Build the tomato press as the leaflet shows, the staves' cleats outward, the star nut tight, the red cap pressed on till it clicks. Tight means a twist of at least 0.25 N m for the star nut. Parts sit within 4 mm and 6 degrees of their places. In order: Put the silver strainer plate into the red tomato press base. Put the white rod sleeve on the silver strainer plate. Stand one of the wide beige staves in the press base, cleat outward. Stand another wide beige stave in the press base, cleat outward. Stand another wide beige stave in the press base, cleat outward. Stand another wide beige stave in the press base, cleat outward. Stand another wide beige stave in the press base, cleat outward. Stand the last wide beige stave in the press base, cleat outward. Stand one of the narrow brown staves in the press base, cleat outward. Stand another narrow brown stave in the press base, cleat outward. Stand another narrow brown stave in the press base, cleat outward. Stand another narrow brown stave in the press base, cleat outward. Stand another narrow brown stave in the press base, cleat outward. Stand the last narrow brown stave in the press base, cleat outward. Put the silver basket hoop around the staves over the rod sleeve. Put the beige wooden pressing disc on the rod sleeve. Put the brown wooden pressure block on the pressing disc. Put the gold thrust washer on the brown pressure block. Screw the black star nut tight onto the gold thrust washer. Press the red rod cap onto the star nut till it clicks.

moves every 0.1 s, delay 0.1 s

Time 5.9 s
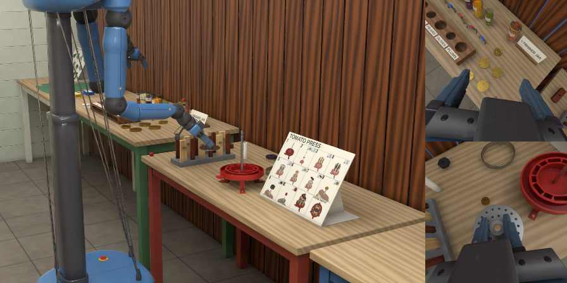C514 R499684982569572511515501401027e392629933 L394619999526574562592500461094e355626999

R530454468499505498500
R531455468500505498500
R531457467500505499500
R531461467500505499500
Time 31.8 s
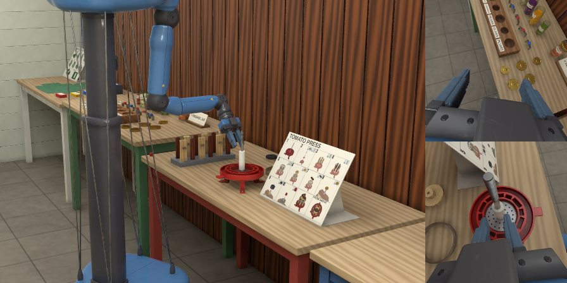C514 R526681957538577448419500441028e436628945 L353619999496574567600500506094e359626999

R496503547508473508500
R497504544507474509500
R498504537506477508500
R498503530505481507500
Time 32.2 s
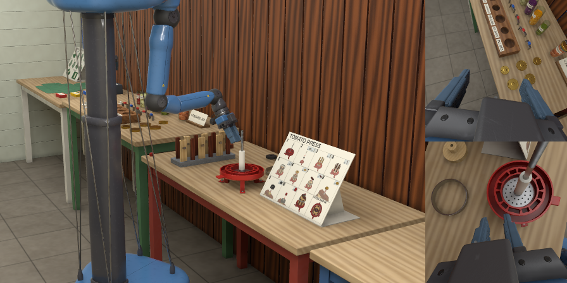C514 R525682976543586473447500415028e436628943 L353619999496574567600500506094e359626999

R498502522503486505500
R499502515502491503500
R499502508501495502500
hold
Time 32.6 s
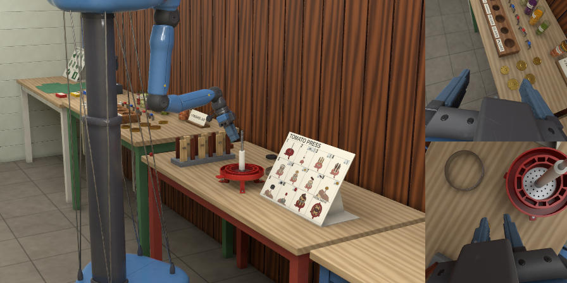C514 R524682985541590485464500407028e438628944 L353619999496574567600500506094e359626999

R500500500
hold
hold
B498502500
B492508500
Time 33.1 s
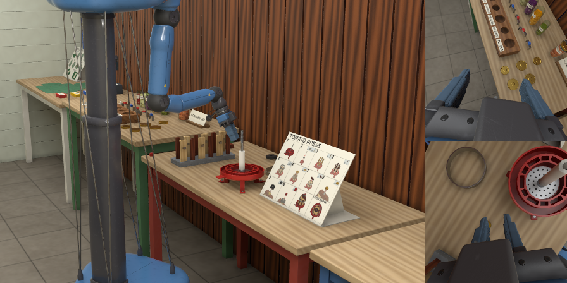C514 R524682986541590485465500406028e437628944 L353619999496574567600500506094e358626999

B485515500
B478522500
B473527500
B470530500
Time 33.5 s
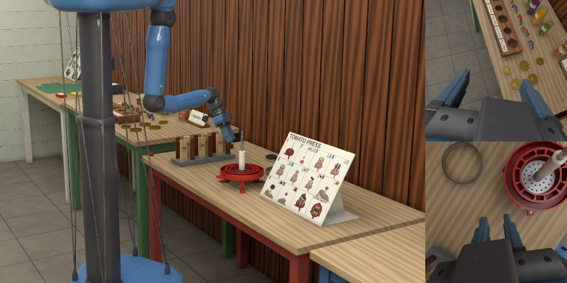C514 R515683984541590485465500406028e425628942 L344619999496574567600501506094e346626999

B470531500
B471529500
B474526500
B478521500
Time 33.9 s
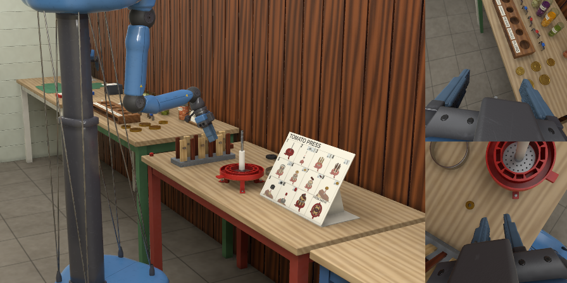C514 R494682980541590485465501406028e407628939 L323619999496574567600500506094e328626999

B484516500
B491509500
B500503500
B510503501
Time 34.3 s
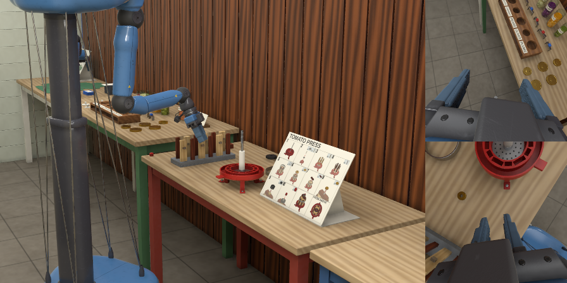C514 R486682978541590485465501406028e401628938 L314619999496574567600500506094e321626999

B519508500
B525513500
B527514500
B524512500
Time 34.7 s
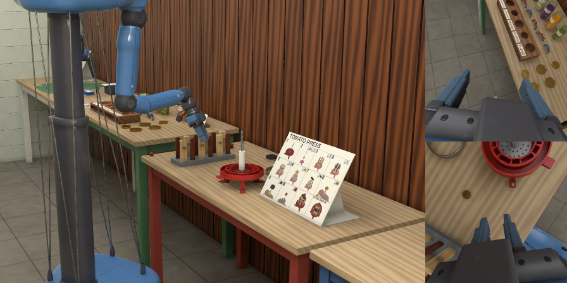C514 R489683987541590485465501406028e403628948 L318618999496574567600500506094e323627999

B516509500
hold
hold
hold
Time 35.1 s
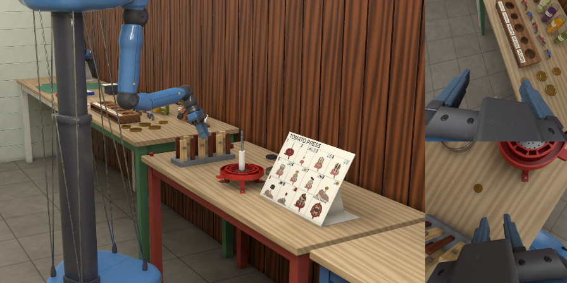C514 R489682996541590484465500406028e403628953 L318620999496575566600500506094e324626999

hold
hold
hold
hold
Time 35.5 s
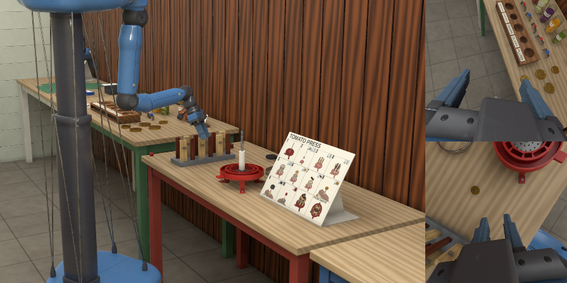C514 R489682993541590485465501406028e403628953 L318618999496574567600500506094e324626999

hold
hold
hold
R499501506501495502500
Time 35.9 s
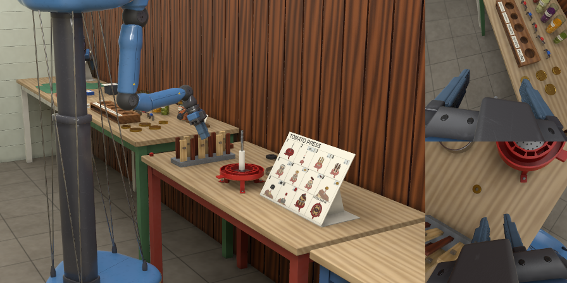C514 R489682995541590485465500406028e403628953 L318619999496574567600500506094e324626999

R497501518501490505500
R496501531502484508500
R495501540502478511500
R493501548501472514500
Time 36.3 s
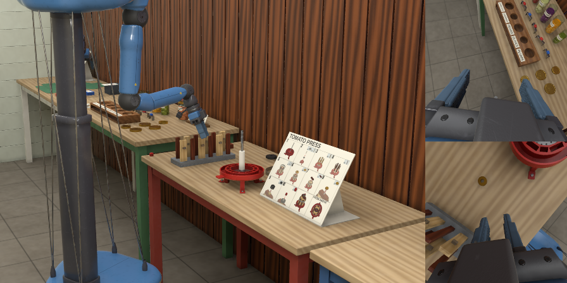C514 R488682999535594494483500401028e408629957 L318619999496574567600500506094e324626999

R491501552500469516500
R492501548498470516500
R493502543497473514500
R494503536497478511500
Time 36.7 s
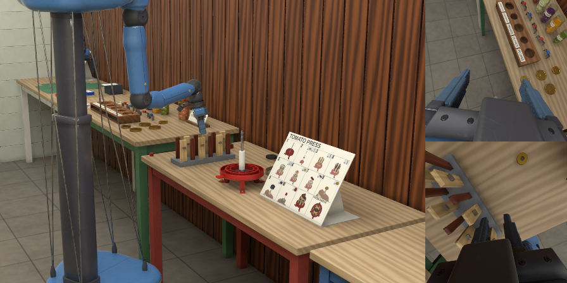C514 R485683999513599503528500404028e422628970 L318619999496574567600500506094e324626999

R495503528497483509500
R496506518497488506500
R498509509498493503500
R499506503
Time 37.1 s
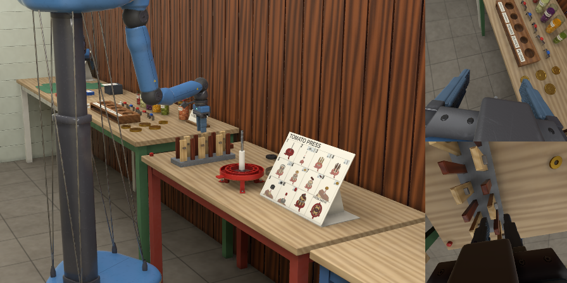C514 R483685999501600500549500413028e429627978 L318619999496574567600500506094e324626999

hold
hold
hold
R501508501
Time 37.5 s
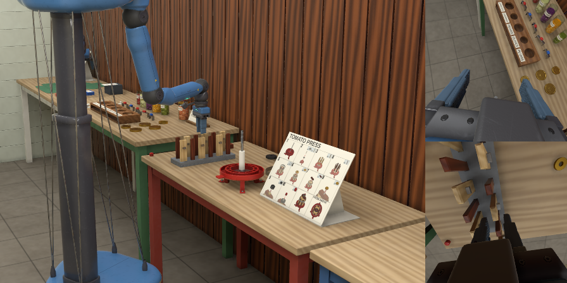C514 R483686999500600500550500414028e429626978 L318619999496574567600500506094e324626999

R501515503
R500519503
R500520502
R500516501
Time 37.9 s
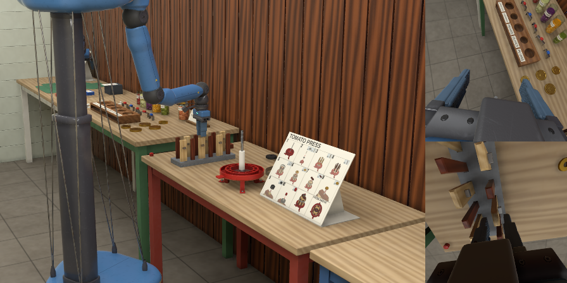C514 R483692999500600500550500414028e430626979 L318619999496574567600500506094e324626999

R500510500501500500472
R500505500
hold
R500501500
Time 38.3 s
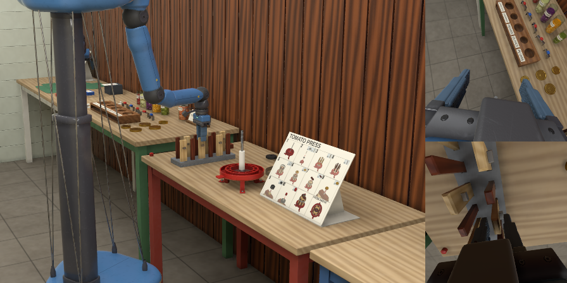C514 R483696999500600501550501414028e430626979 L318619999496574567600500506094e324626999

hold
hold
hold
hold
